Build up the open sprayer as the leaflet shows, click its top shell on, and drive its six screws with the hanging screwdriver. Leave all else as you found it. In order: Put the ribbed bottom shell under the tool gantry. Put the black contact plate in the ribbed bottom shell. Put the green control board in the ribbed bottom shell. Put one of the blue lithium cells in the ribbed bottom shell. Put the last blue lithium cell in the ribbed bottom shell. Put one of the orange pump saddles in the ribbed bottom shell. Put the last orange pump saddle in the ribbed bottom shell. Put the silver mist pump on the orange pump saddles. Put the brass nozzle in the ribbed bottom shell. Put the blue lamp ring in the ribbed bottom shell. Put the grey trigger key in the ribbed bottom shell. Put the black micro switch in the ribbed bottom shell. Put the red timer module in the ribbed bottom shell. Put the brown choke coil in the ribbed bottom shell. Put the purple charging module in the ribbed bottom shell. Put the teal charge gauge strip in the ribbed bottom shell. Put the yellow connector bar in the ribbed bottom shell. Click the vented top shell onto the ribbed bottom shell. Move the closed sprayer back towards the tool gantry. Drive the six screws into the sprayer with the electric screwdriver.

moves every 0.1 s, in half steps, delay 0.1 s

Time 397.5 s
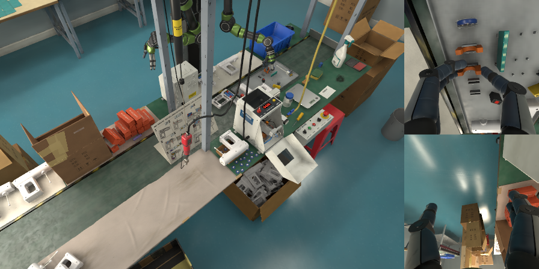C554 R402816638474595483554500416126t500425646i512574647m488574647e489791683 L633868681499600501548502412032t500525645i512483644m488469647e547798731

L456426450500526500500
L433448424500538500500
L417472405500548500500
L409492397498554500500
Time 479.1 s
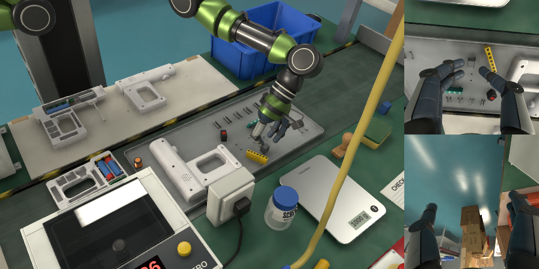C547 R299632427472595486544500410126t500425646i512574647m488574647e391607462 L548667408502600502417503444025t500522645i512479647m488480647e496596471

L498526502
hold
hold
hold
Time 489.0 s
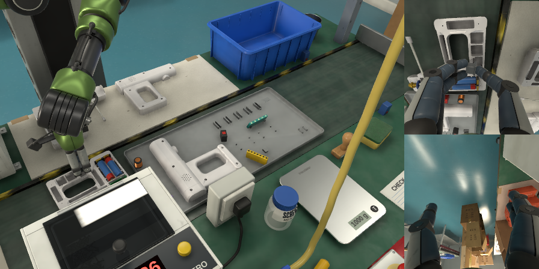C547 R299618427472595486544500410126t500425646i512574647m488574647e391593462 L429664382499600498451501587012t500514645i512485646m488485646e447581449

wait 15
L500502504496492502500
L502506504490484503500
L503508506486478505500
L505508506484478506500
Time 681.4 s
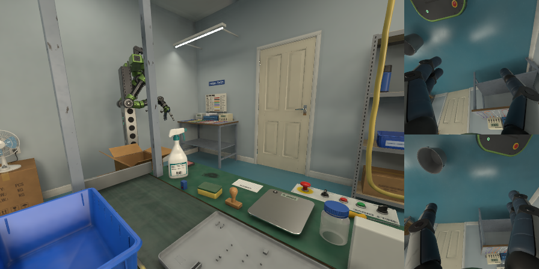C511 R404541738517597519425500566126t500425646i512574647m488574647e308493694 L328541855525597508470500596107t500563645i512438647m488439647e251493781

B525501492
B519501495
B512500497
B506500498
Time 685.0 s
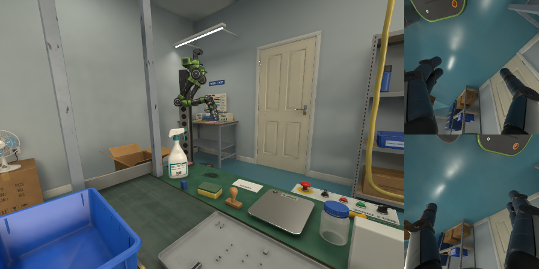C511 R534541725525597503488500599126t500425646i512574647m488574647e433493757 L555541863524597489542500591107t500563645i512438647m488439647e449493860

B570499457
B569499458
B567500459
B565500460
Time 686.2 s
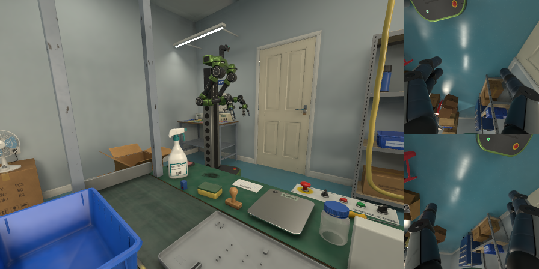C511 R581541688525597494522500597126t500425646i512574647m488574647e497493752 L648541810518597482570500571107t500563645i512438647m488439647e546493844

B538501477
B534501479
B529500482
B525500485
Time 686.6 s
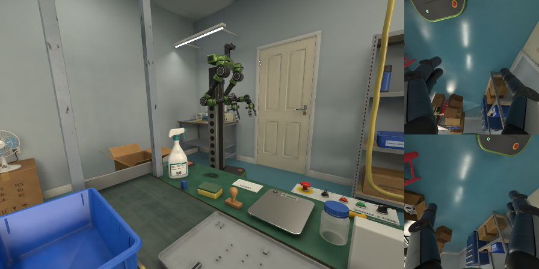C511 R589541678524597492529500596126t500425646i512574647m488574647e509493748 L664541796517597480575500566107t500563645i512438647m488439647e566493836

B522500487
B517501489
B513501492
B508500495
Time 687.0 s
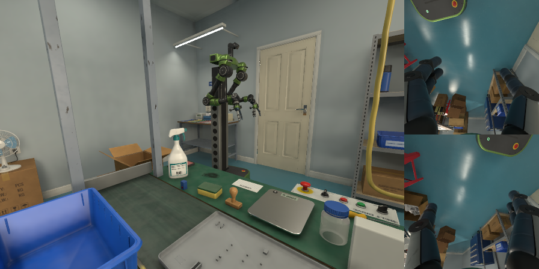C511 R593541672524597491533500594126t500425646i512574647m488574647e516493745 L673541787516597480578500563107t500563645i512438647m488439647e576493831

B504500498
B503500499
B506500498
B511501497
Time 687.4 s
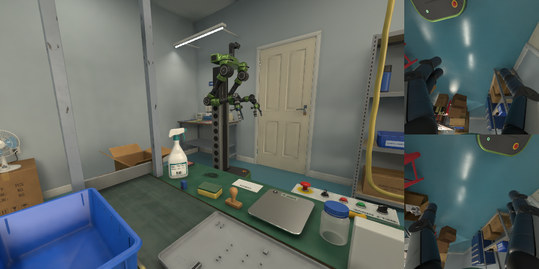C511 R594541671524597491534500594126t500425646i512574647m488574647e518493745 L675541785516597480578500562107t500563645i512438647m488439647e579493830

B517501496
B523501494
B529502492
B534502491
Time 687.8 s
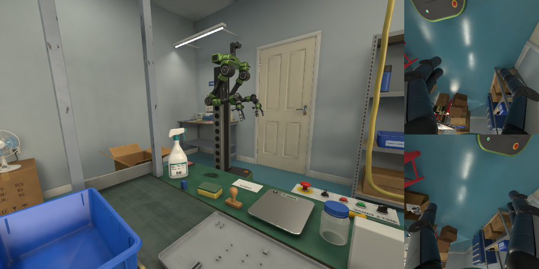C511 R599541666524597491536500593126t500425646i512574647m488574647e527493740 L682541779516596479579500561107t500563645i512438647m488439647e589493824

B538502490
B542502489
B547502487
B552502486
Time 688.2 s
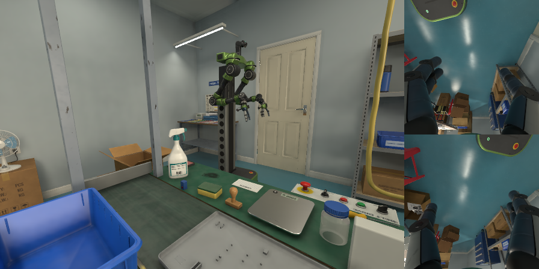C511 R609541658524597490538500592126t500425646i512574647m488574647e537493735 L695541768515596479581500559107t500563645i512438647m488439647e601493817

B555503485
B559503485
B562503484
B565503483
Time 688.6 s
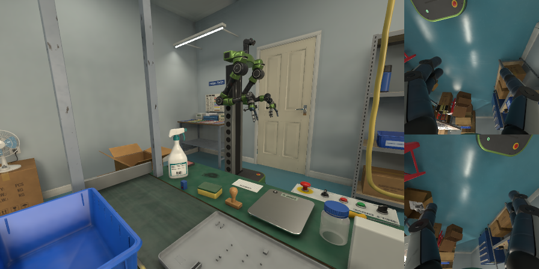C511 R624541644523597489542500591126t500425646i512574647m488574647e555493724 L715541750515596478583500555107t500563645i512438647m488439647e623493803

B567503482
B570503482
B571503481
B572503481
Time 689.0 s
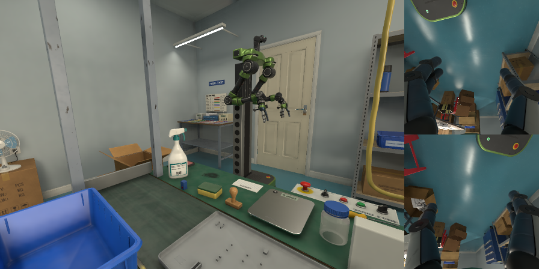C511 R642541626522597488547500588126t500425646i512574647m488574647e577493709 L738541727513596477586500551107t500563645i512438647m488439647e649493785

B573503480
B573503480
B573504481
B573504481
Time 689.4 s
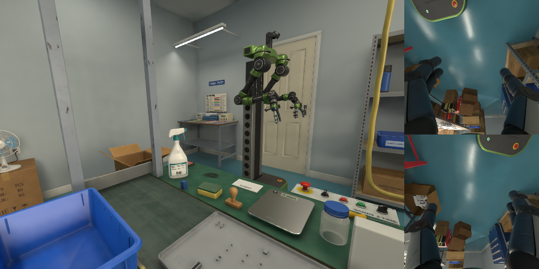C511 R660541604522597486552500585126t500425646i512574647m488574647e600493692 L762541700512597477589500545107t500563645i512438647m488439647e676493763

B572503481
B570503481
B568503482
B566503482
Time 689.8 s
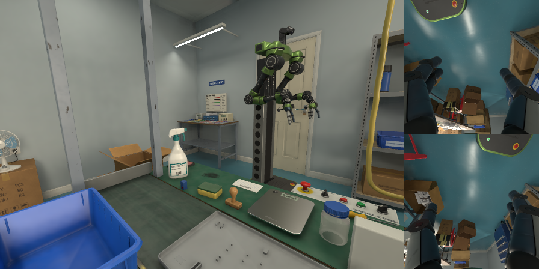C511 R676541583521597485557500582126t500425646i512574647m488574647e622493673 L784541672510597476592500540107t500563645i512438647m488439647e702493740

B564503483
B561503484
B557502485
B553502486
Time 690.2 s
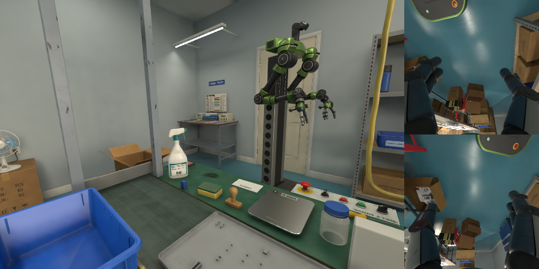C511 R691541560520597484561500579126t500425646i512574647m488574647e644493652 L804541643509597476594500535107t500563645i512438647m488439647e728493713

B549503487
B545503488
B541502489
B536502491
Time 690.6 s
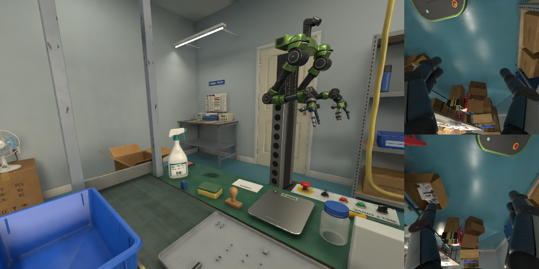C511 R700541546519597484564500577126t500425646i512574647m488574647e654493642 L815541625508597475595500532107t500563645i512438647m488439647e740493701

B531502492
B526501493
B520501494
B514501496
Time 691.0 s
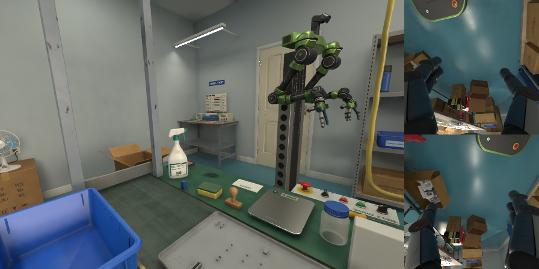C511 R706541536519597483566500575126t500425646i512574647m488574647e662493632 L823541612507597475596500529107t500563645i512438647m488439647e750493689

B509500498
hold
hold
hold
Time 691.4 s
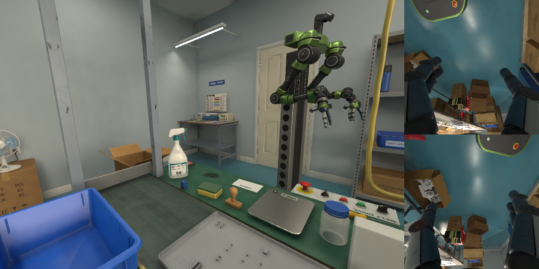C511 R708541532519597483567500575126t500425646i512574647m488574647e665493629 L825541607507597475596500528107t500563645i512438647m488439647e753493685

B501500500
B505501499
B510503497
B515504495
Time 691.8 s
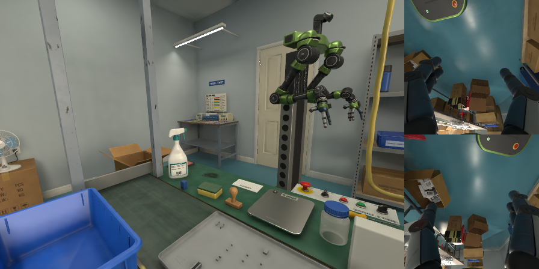C511 R708541532519597483567500574126t500425646i512574647m488574647e666493628 L825540607508596475596500528107t500563645i512438647m488439647e755493684

B520505494
B526507492
B531508491
B535509489
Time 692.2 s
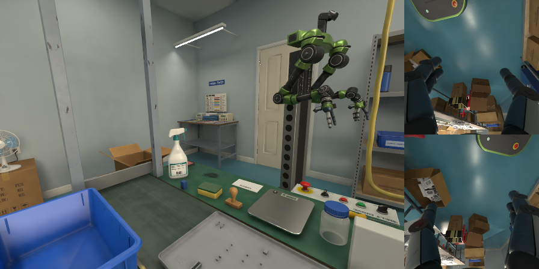C511 R713541526519597482568500573126t500425646i512574647m488574647e674493622 L833541598507596475596500526107t500563645i512438647m488439647e764493676

B539510488
B543512487
B547513486
B551513484
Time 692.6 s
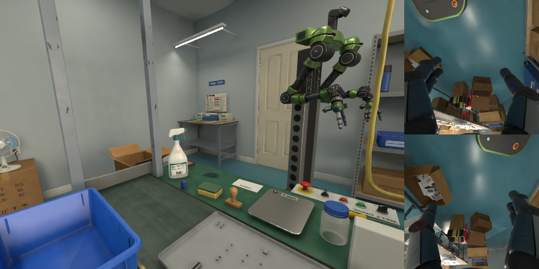C511 R721541516518597482571500571126t500425646i512574647m488574647e684493614 L843541584506596474597500523107t500563645i512438647m488439647e775493666

B555514483
B558515482
B561516481
B564516480
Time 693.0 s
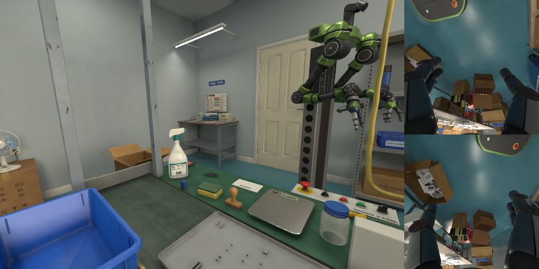C511 R733541500517597481574500567126t500425646i512574647m488574647e701493600 L858541562505596474598500518107t500563645i512438647m488439647e795493647

B567517480
B568517479
B570517479
B571518478
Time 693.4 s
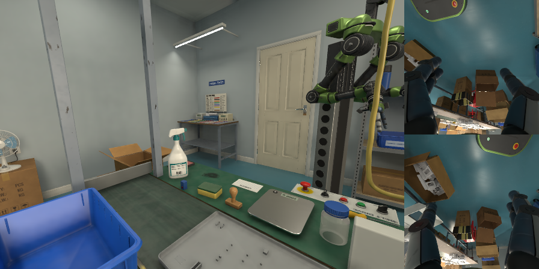C511 R747541479516597480578500562126t500425646i512574647m488574647e721493581 L876541534503597474599500512107t500563645i512438647m488439647e817493622

B572518478
B572518478
B573518478
B572519478
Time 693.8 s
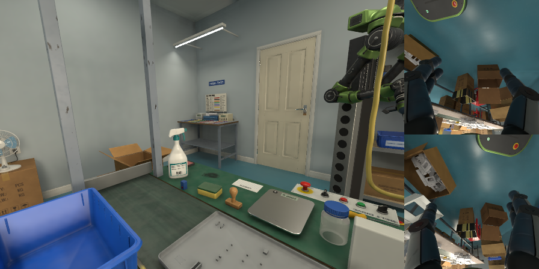C511 R760541456514597479582500557126t500425646i512574647m488574647e741493560 L892541502501597474600500506107t500563645i512438647m488439647e840493594

B571518478
B570518478
B570517479
B568517480
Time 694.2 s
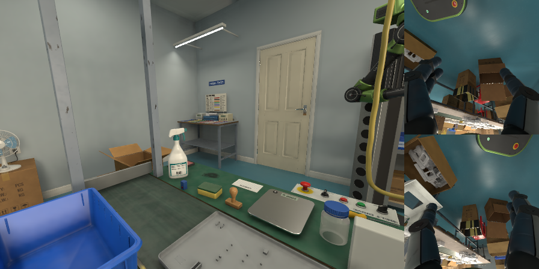C511 R772541432513597478586500552126t500425646i512574647m488574647e760493537 L907541469500597474600500499107t500563645i512438647m488439647e860493564

B565517480
B563516480
B560515481
B557515483
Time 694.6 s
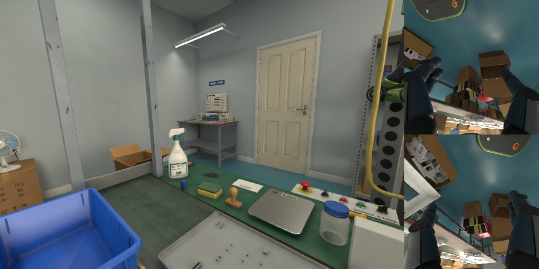C511 R781541409511597477589500546126t500425646i512574647m488574647e775493515 L918541438498597474600500493107t500563645i512438647m488439647e878493536

B553514484
B550513485
B546512486
B542511487
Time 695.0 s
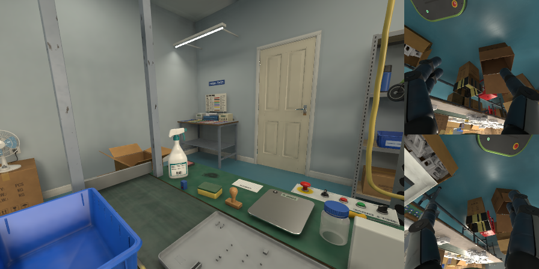C511 R789541388510597477591500541126t500425646i512574647m488574647e790493492 L927541409497597474599500487107t500563645i512438647m488439647e893493507

B537509488
B533508490
B528508492
B523507493
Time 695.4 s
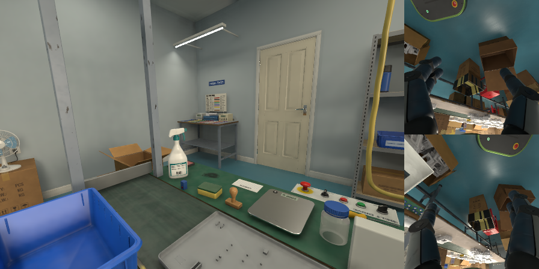C511 R792541376509597477592500538126t500425646i512574647m488574647e795493482 L931541393496597474599500484107t500563645i512438647m488439647e899493495

B518505494
B513503496
B508502498
B504501499
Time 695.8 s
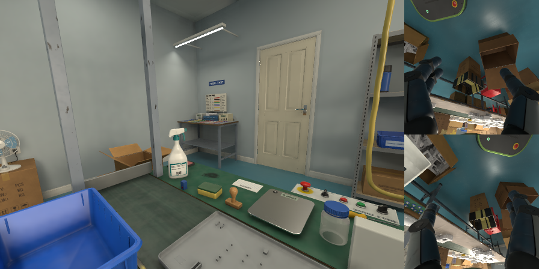C511 R794541369509597476593500537126t500425646i512574647m488574647e799493474 L933541383495597474598500482107t500563645i512438647m488439647e903493485

B506501496
B514502490
B525504484
B535506478
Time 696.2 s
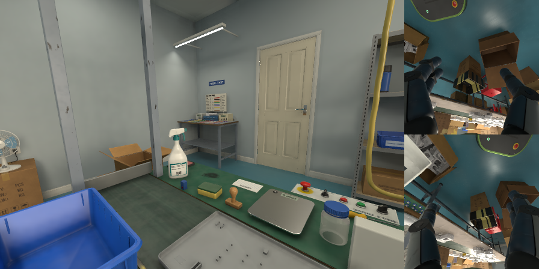C511 R793540368509597475594500535126t500425646i512574647m488574647e802493470 L932540379495596474598500480107t500563645i512438647m488439647e906493478

B544507472
B551507467
B557508463
B561508459
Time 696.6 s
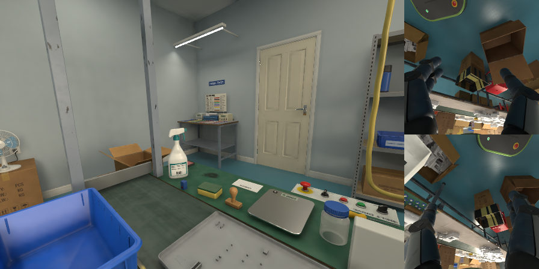C511 R792541354507597475596500528126t500425646i512574647m488574647e807494458 L932541355493596475596500473107t500563645i512438647m488439647e912493459

B565509457
B567509456
B568509456
B567509456
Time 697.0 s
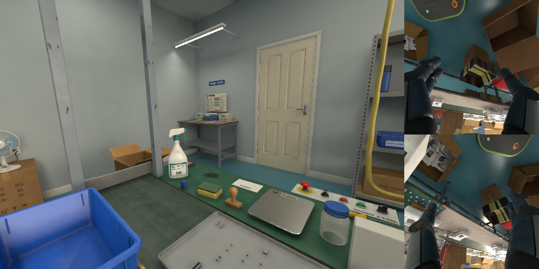C511 R788541337504597475599500515126t500425646i512574647m488574647e816493438 L926541320490596476592500461107t500563645i512438647m488439647e920493426

B564509458
B560508460
B555507464
B548507469
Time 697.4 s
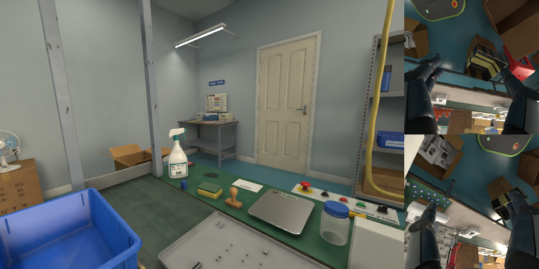C511 R781541318500597475600500503126t500425646i512574647m488574647e821493415 L916541283487597478586500450107t500563645i512438647m488439647e923493390

B539506474
B531505480
B521503486
B511502492
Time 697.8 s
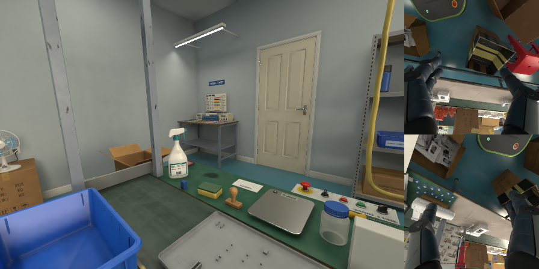C511 R775541307498597475600500495126t500425646i512574647m488574647e824493401 L907541261485597479582500443107t500563645i512438647m488439647e922493367

B507501495
B514500491
B528499482
B542498473
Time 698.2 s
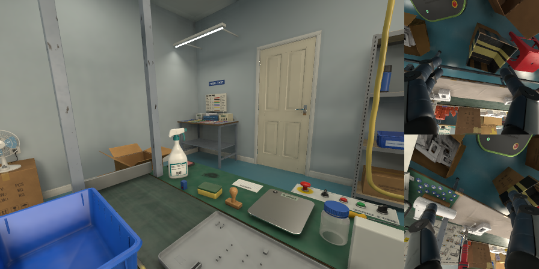C511 R773540305498597474600500492126t500425646i512574647m488574647e824493397 L904540257484596479581500441107t500563645i512438647m488439647e922493361

B552497467
B557497463
B557497463
B552497466
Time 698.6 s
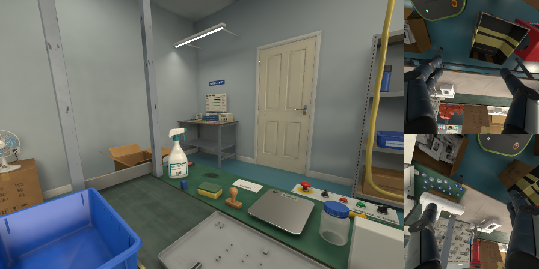C511 R759541291495597475598500481126t500425646i512574647m488574647e819493376 L883541229482597481574500432107t500563645i512438647m488439647e912493328

B543498472
B531499479
B516499489
B508501491
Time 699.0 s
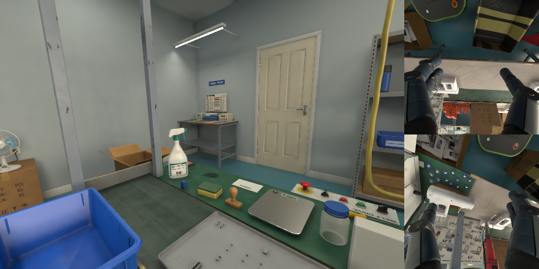C511 R749541285493597476597500474126t500425646i512574647m488574647e816493367 L869541213481597482569500427107t500563645i512438647m488439647e906493314

B511506480
B522511462
B531514449
B536515444
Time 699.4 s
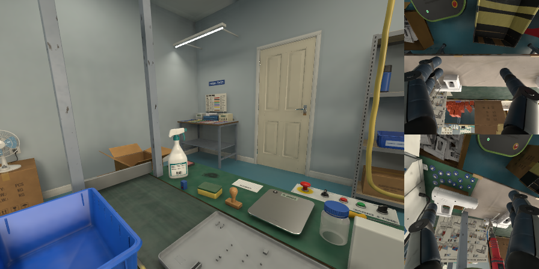C511 R747540287491596475595500468126t500425646i512574647m488574647e819493362 L863540208480596482564499423107t500563645i512438647m488439647e905493303

B534514447
B526511458
B514506476
hold
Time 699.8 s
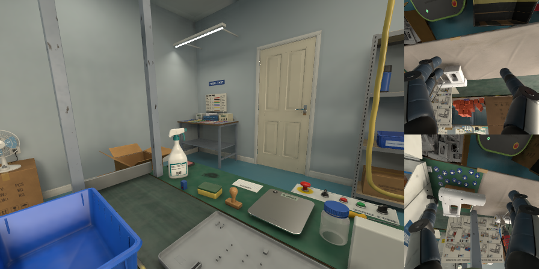C511 R742541283488597478589500454126t500425646i512574647m488574647e825493350 L843542188478597487551501414107t500563645i512438647m488439647e901493279

hold
hold
hold
hold
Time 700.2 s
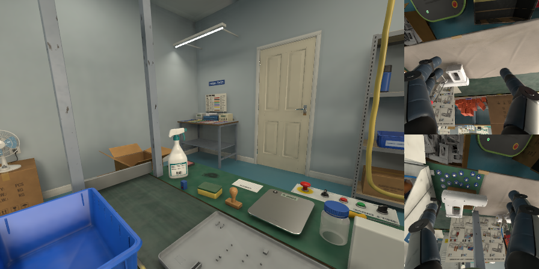C511 R742541287488597477588500453126t500425646i512574647m488574647e826493350 L843540190477596487550500414107t500563645i512438647m488439647e901493278

hold
hold
hold
hold
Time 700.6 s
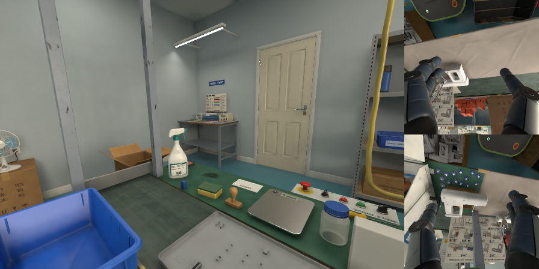C511 R741541285488597478588500453126t500425646i512574647m488574647e825493349 L842541188477597487550500414107t500563645i512438647m488439647e901493277

hold
hold
hold
hold
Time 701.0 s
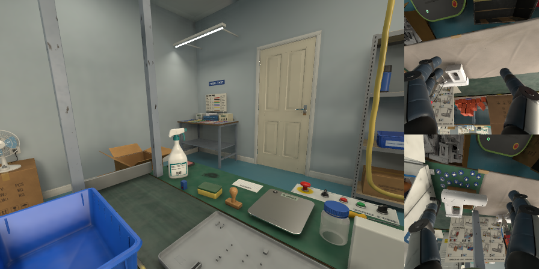C511 R742541286488597478588500453126t500425646i512574647m488574647e825493350 L843541189477597487550500414107t500563645i512438647m488439647e901493277

R500510500e500510500 L500510500e500510500
R500526500e500526500 L500526500e500526500
R500546500e500542500 L500546500e500542500
R500556500e500550500 L500556500e500550500
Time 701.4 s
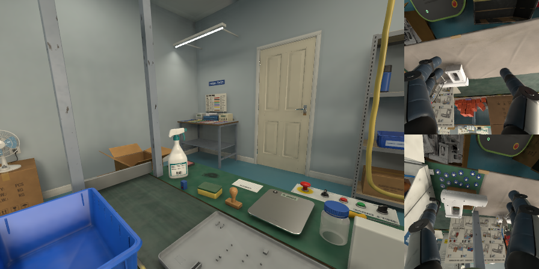C511 R742543285488597478588500453126t500425646i512574647m488574647e826495350 L842543189477597487550500414107t500563645i512438647m488439647e901494277

R498558500e500552500 L498558500e500552500
R500552500e500552500 L500552500e500552500
R500536500e500546500 L500536500e500546500
Re498528500 Le498528500
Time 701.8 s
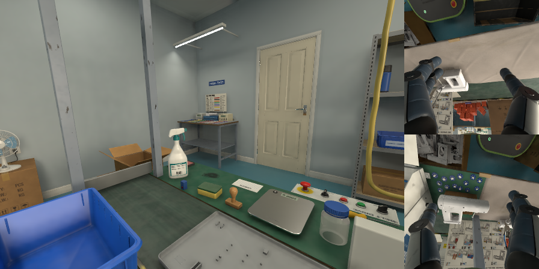C511 R742553285488597478588500453126t500425646i512574647m488574647e826506350 L842553189477597487550500414107t500563645i512438647m488439647e901505277

hold
hold
hold
hold
R506502468484502496500t500507500i500493500m500493500
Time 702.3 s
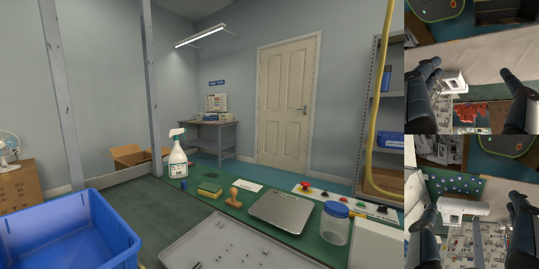C511 R742555285488597478588500453126t500425646i512574647m488574647e825507350 L843554189477597487550500414107t500563645i512438647m488439647e901507277

R513502437467502492500t500512500i500488500m500488500
R521498406451504489500t500511500i500489500m500489500
R526492392441508483500t500511499i500490499m500490499
R533484387438510479500t500511500i500489500m500489500
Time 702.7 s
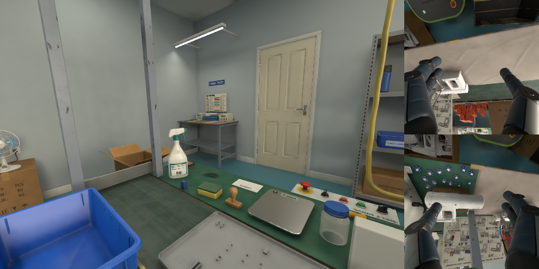C511 R744555276490592463587490452110t500436646i512563647m488563647e824508350 L843555189477597487550500414107t500563645i512438647m488439647e901507277

R536478389436512475500t500511500i500489500m500489500
R538470396439512473500t500512500i500488500m500488500
R537464401439514469500t500511500i500489500m500489500
R534458409441514465500t500506500i500495500m500495500
